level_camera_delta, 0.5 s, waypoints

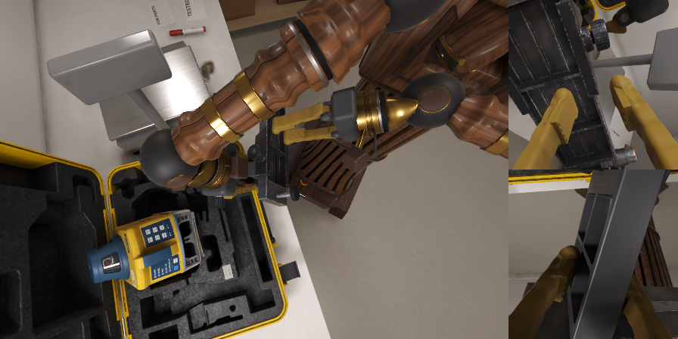R -4 475 113, 46 88 11, 1 -13 99, 26. L 64 399 178, -85 53 3, -52 -85 8, 32. Camera 760, 1 97 26, 100 -2 0

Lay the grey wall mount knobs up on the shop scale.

R473505570504476508474 L578482475501500499500
